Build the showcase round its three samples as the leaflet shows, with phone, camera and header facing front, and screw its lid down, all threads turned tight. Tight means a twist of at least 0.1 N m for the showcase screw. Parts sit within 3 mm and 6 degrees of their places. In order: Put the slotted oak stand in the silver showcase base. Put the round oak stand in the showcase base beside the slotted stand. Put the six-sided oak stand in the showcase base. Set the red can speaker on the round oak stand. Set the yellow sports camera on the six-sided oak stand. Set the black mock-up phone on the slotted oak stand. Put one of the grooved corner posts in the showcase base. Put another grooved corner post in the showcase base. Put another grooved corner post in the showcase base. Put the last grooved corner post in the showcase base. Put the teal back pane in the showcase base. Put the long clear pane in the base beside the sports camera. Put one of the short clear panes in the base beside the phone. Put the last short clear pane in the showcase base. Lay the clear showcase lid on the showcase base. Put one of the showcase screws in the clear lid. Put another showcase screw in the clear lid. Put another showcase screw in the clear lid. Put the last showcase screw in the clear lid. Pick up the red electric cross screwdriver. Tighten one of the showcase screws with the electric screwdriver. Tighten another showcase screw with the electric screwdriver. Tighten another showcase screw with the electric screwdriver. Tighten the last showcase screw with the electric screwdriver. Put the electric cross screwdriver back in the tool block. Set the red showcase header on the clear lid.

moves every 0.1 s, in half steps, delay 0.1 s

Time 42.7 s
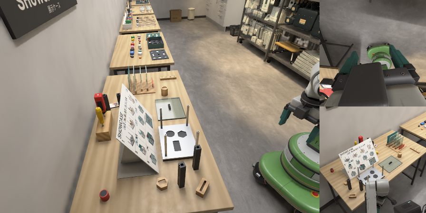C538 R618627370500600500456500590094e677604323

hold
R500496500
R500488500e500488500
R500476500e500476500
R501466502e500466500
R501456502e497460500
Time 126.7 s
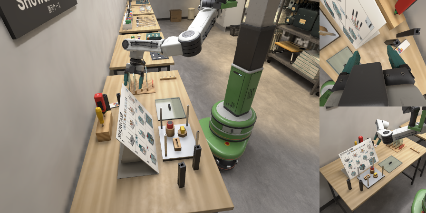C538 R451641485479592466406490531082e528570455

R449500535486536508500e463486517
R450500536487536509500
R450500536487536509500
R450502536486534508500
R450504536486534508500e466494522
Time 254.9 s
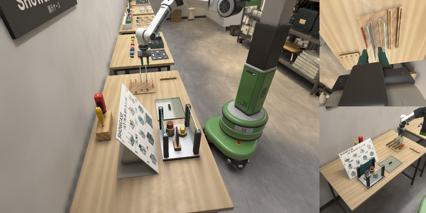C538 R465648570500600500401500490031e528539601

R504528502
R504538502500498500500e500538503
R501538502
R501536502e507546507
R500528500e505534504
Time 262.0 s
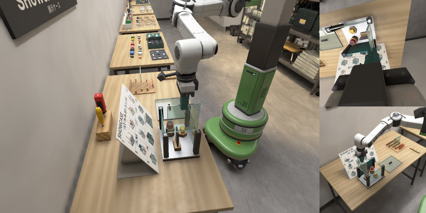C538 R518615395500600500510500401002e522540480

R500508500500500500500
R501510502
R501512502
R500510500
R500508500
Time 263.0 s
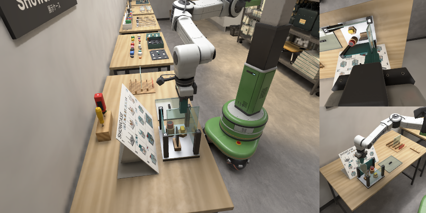C538 R517620395501600500510500401002e522543480

R501554502
R503556500e507528490
R503556500
R500558500
R498558501
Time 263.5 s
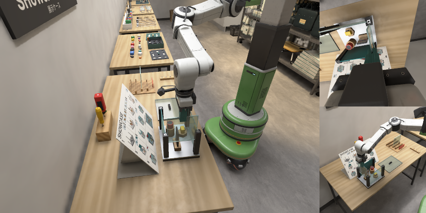C538 R517633395500600500510500401002e523551478

R500558500
R503556500e513532491
R501556502e515530489
R500546500
R500538500
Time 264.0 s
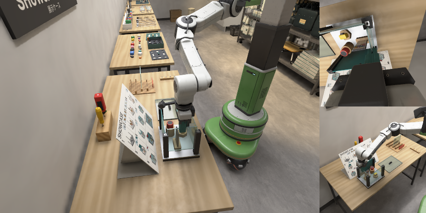C538 R517648395500600500510500401002e526560476

R500526500
R501518502
hold
hold
hold
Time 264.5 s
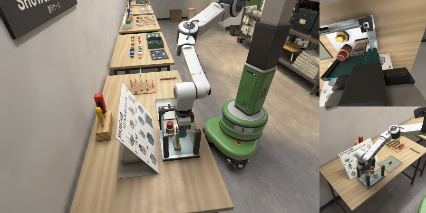C538 R517655395500600500510500401002e528565475

R500500500500500500513
hold
hold
hold
hold
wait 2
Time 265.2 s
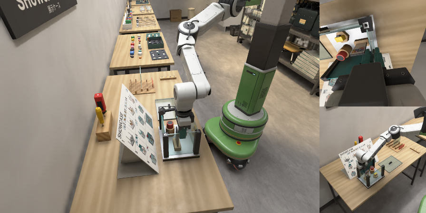C538 R517655395500600500510500401015e529565475

hold
R500476500
R500452500500500500516
R500436503500506500500e480454510
R499440508500510500500
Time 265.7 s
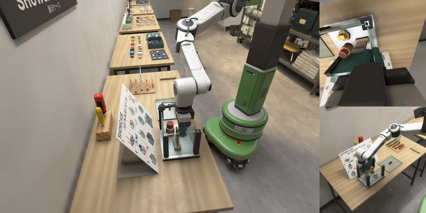C538 R517649395500600500510500400015e527562476

R488458528500514500500
R482482553502516499500
R472496577502520499500e448480572
R465500592500524500500e443482586
R462504601500526500500e447484593
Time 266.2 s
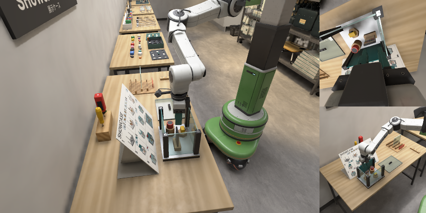C538 R512642408500600500494500400031e517554487

R464504603500526500500e453486596
R464502603500526500500e461484595
R464504603502526499500e468486592
R462502601502524499500e474486590
R462502601500524500500e479486594
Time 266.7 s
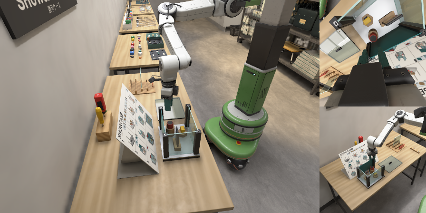C538 R503643435500600500470500404031e505550512

R464504603500526500500e484490598
R464504603502526499500e491490593
R464502603502526499500e495490588
R461502603500526500500e499488587
R464506603500526500500e503492589
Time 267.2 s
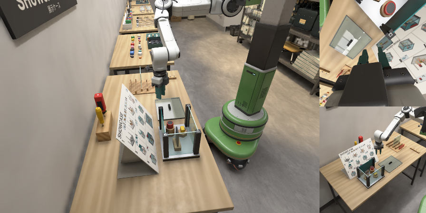C538 R493644463500600500449500414031e502546537

R462498601500524500500e509488587
R464504603502524499500e512494585
R462504601500526500500e517492581
R462504601500526500500e520490579
R462502601500526500500e522488571
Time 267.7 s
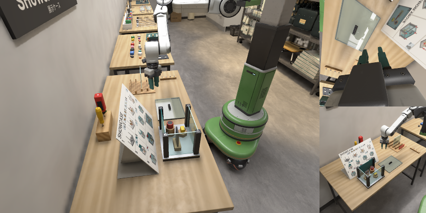C538 R483645490500600499430500429031e505544560

R464502603500526500500
R464504603501526502500
R464504603503524500500
R462502601502524499500e528496556
R462502601500526500500e528494549
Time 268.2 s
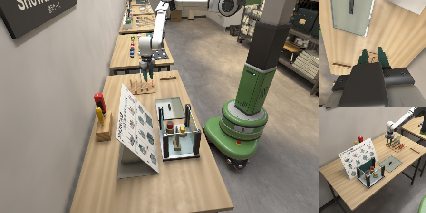C538 R473646518500600500415500447031e512543579

R462502601500526500500e527496547
R462500601500526500500e525500541
R461500603500526500500e524500537
R465508602500526500500e525506534
R462502601501524502500e520504528
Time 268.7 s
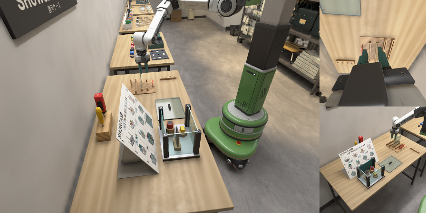C538 R463647545501600500405500468031e519543591

R464500597501524502500
R469502590500522500500
R476504569502518499500
R483500545502512499500
R491498521500506500500
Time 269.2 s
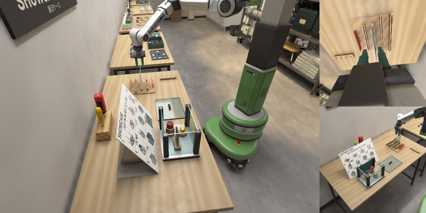C538 R455647567501600500401501487031e523545597

R495498511
hold
R500500500
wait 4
R503500500
hold
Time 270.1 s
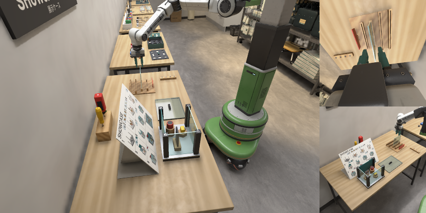C538 R454647569501600500401501489031e524546597

hold
hold
R500514500501500502500
R501530502e495512494
R503540500
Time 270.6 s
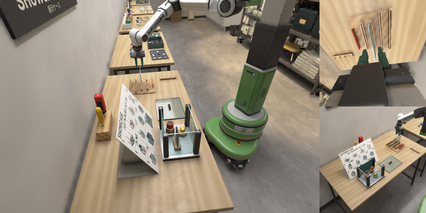C538 R454649570500600500401500489031e524547597

R501540502
R500536500500502500500
R502526499
R500514500
hold
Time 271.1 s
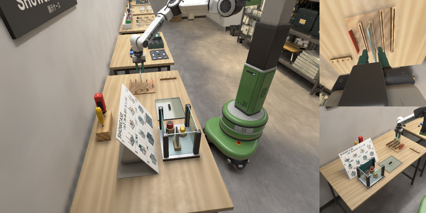C538 R455658570500600500401500490031e523553595

hold
R502500499500500500469
hold
hold
hold
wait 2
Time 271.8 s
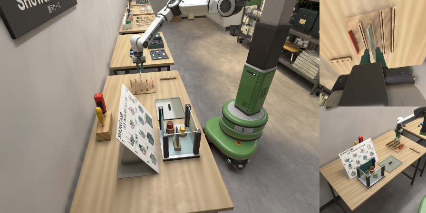C538 R455659570500600500401500490016e523554595

hold
R501498502
R503498500500500500500
hold
hold
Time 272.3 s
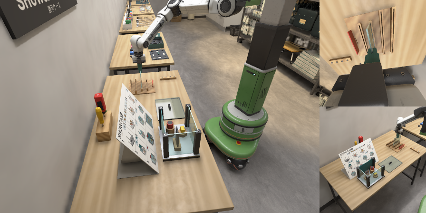C538 R454659570499600500401499490002e523553596

R501476502
R503456500
R502452496502498499500e501464504
R505462486502496499500e497466502
R514470465499488498500e498470501
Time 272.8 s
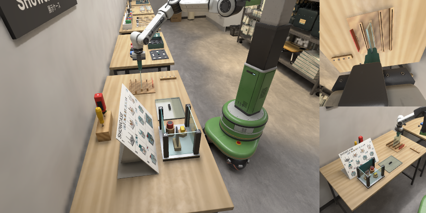C538 R455652569499600501401499489002e524549597

R526474444499480498500e498474497
R536474424500474500500e495470494
R541468411500470500500e491468487
R545468405499468498500e487474482
R545468405499466498500e489472481
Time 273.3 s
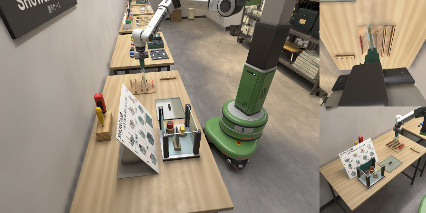C538 R462644554499600501404500471002e522541595

R543468407500466500500e485472476
R543468407500468500500e482478471
R543466407499468498500e480476465
R545470405499468498500e479482464
R543468407499468498500e477482458
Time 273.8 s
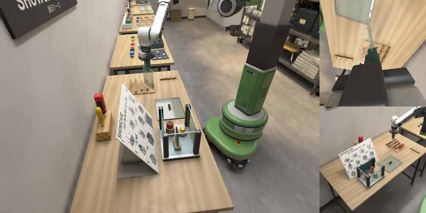C538 R474636529500600500418500443002e518534588

R543468407500468500500e476482453
R543470407500468500500e476484450
R543468407500468500500e475484442
R543466407499468498500e477484440
R543468407499466498500e478486439
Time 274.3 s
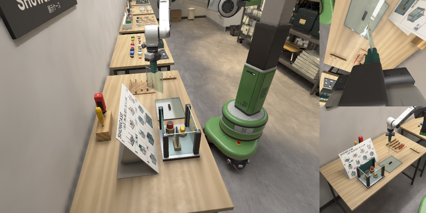C538 R485628503500600500438500422002e511529575

R543468407499468498500e479488434
R545468405500468500500e480490428
R543468407500468500500e483490426
R543468407500466500500e486490423
R543466407497468500500e490492421
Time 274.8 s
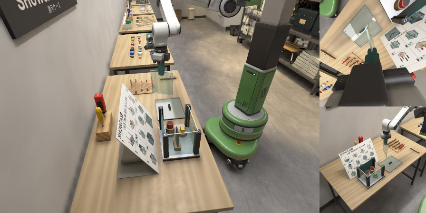C538 R497620478501600500464500407002e506526557

R543468407500468500500e493492419
R542468408500468500500e496494416
R543472412500468500500e500496421
R536482424497472500500e501504430
R528496443499476498500e502508444
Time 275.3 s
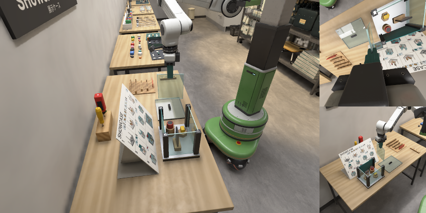C538 R508611454501600500494500400002e504524535

R517512465500482500500e500514466
R508522484500486500500e499518481
R502520496498490501500
R500510500
hold
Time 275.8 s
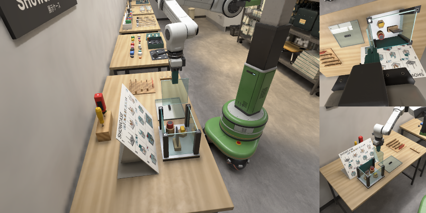C538 R512614445501600500510500400002e504528526

hold
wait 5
R500502500
R502506499501500502500
R500510497
R500510500
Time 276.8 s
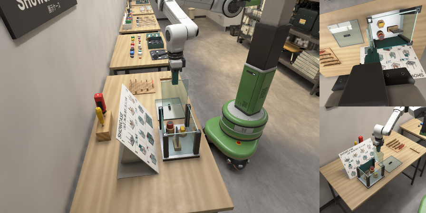C538 R512615445500600500510500401002e504528526

R498510501
R500510500
R500510500
R500510500
R501508502
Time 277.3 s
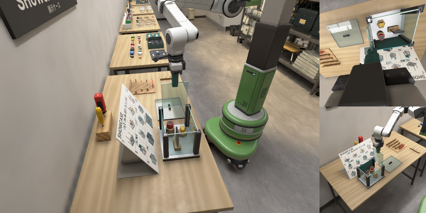C538 R512618445500600500510500401002e504530525

hold
hold
R500520500
R500540500
R502552499e497532490
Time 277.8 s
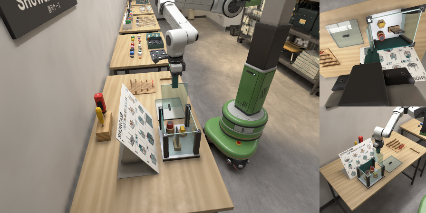C538 R512621445500600500510500401002e503532525

R502554499e499528488
R500558500e499536488
R500558500e498538494
R500556500e497538492
R501558502e502536489
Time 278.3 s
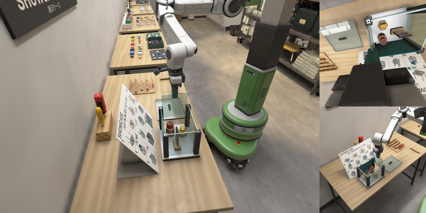C538 R512636445500600500510500401002e503542523

R501560502
R500554500
R500546500
R500538500
R500526500
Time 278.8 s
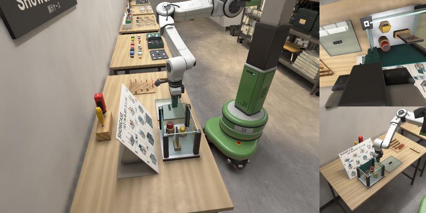C538 R512651445500600500510500401002e504552520

R500518500
hold
hold
R501502502500500500513
hold
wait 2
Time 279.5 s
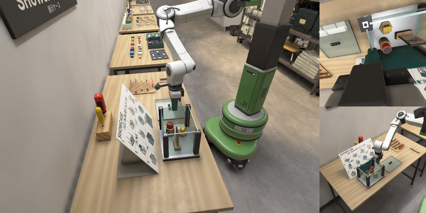C538 R512655445500600500510500401002e504555520

hold
hold
hold
hold
R500476500
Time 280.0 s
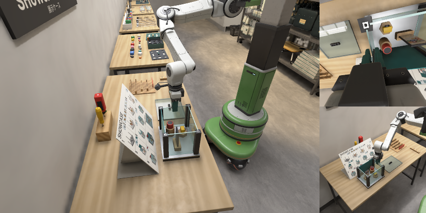C538 R512656445500600500510500401015e504555520

R500452500500502500500e496464505
R500442500500512500500e496460508
R500448503500522500527e497466512
R501468512500528500500
R498488521500532500500
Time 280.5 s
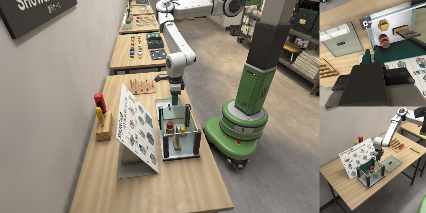C538 R512644445500600500499500400015e503548522

R499510533500536500500
R495522541500536500500
R497528547500536500500e497516540
R497530547500538500500e498518541
R497530547500538500500e499520543
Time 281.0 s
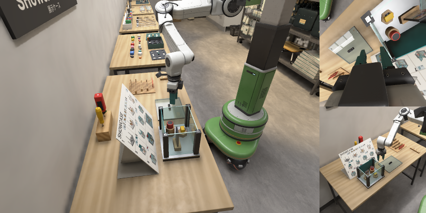C538 R511648455499600500467500406042e502550530

R496530545500538500500
R497530547500536500500
R497530547500536500500
R494530546500538500500
R496530545500538500500
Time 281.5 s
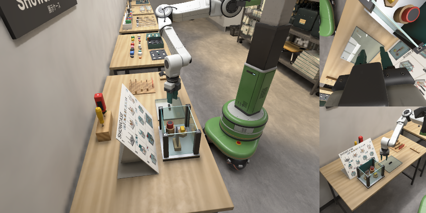C538 R510657468500600500437500423042e503556542

R497528547500536500500
R497530547500536500500e510524545
R494530546500538500500e512524543
R496530545500538500500e513526542
R497528547500536500500
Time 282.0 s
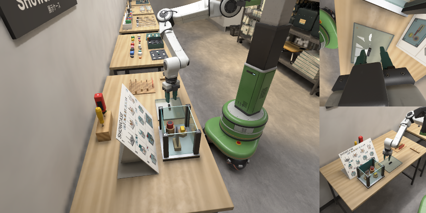C538 R509665480500600500414500449042e505564554

R497528547500536500500
R497530547500538500500
R496530545500536500500
R495524541500532500500
R496520532500526500500
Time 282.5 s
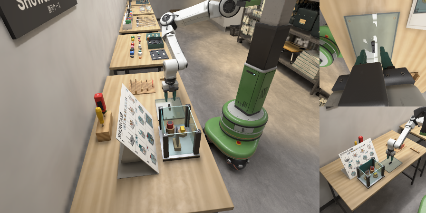C538 R508672492500600500402500480042e510571566

R499512518500516500500
R500504507
R501500502
hold
hold
hold
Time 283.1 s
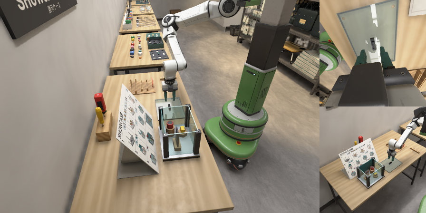C538 R508675496500600500401500490042e513574571

R498520501
R498540504501500502500
R498552504
R498552504e506526488
R498548501498498501500
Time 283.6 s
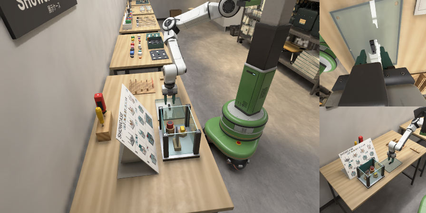C538 R507683496500600500401500490042e514579569

R500538500
R500520500
R500506500
hold
R501500502500500500460
R500498500500500500460
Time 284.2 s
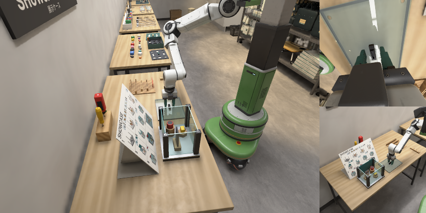C538 R507690496499600500401499489042e516584567

R500498500500500500460
hold
R500500500500500500461
hold
hold
hold
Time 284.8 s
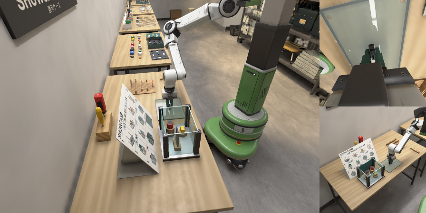C538 R507690496499600500401499489014e516584567

hold
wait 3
R500476500
R500450500
R500422500
R500402500
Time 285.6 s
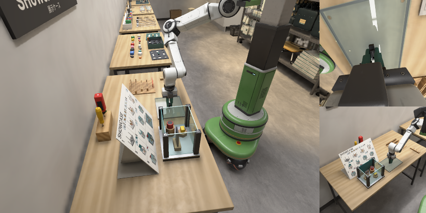C538 R507685496499600500401499489013e515581569

R500392500e483428517
R500390497e482422513
R502392489502502499500e484428505
R504396475e483436490
R505408452e478446466
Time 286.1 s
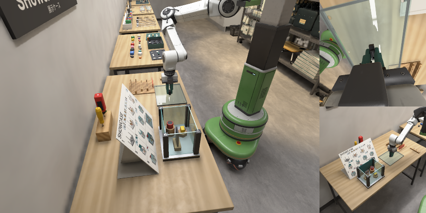C538 R507658495499600500401499490013e511563573

R506424429e474460444
R509446410e472478421
R510466399e475496412
R511482393e480506401
R511490393e486508399
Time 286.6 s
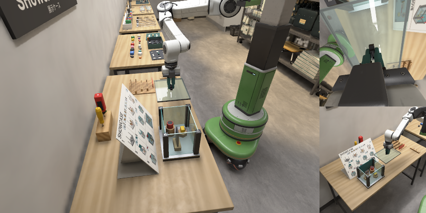C538 R509641476500600501401500490013e504554557

R511494393e492508397
R511494393e499510400
R511492393e505508398
R511492393e510504399
R511494393e517508401
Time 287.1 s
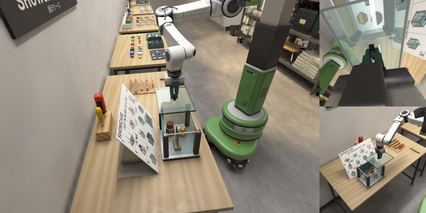C538 R512639447500600501400500490013e503557529

R511494396497500500500e522510405
R509500410e523508416
R506510429e522508432
R504520458
R503524483
